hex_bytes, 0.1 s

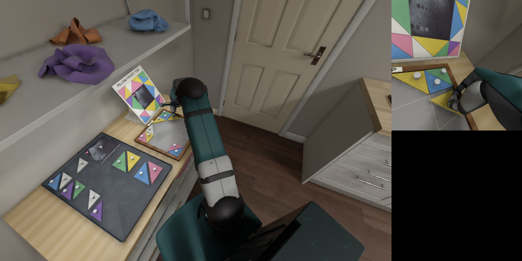R -148 724 756, -9 99 -14, -14 12 98, 3, tips 15 33 124, 16 59 125, 6 44 71. Base. Camera 769, 0 76 65, 100 0 0

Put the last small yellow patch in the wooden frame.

80980D80A7F17FE7E4FE1800800800800800800800800800800800800
